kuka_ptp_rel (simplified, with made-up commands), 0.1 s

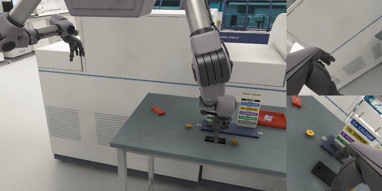R joints -40 19 94 18 -18 0, 195 -384 33, 0 0 -100, 100 3 0, 96, tips 15 -12 123, 26 104 125, 5 106 126, -11 40 68, -27 37 61. L joints -21 44 126 25 -62 28, 397 395 289, 0 0 -100, -100 0 0, 96, tips 15 12 123, 26 -105 124, 5 -106 125, -16 -106 122, -40 -102 103. Torso joints 718. Base. Camera -837 -344 628, 89 26 -38, 27 -96 -1

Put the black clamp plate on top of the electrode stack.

R: PTP_REL {A1 0.38, A2 -0.42, A3 -0.77, A4 -0.52, A5 0.34, A6 0.43}
R: GRIP(95.9)
R: SET_thumb({thumb_x -0.2, thumb_y 2.9, thumb_z 0.7})
R: SET_index({index_x -0.2, index_y -4.9, index_z 1.1})
R: SET_middle({middle_x 0.0, middle_y -3.2, middle_z 0.0})
L: PTP_REL {A1 -0.01, A2 0.05, A3 0.00, A4 0.01, A5 0.02, A6 0.03}
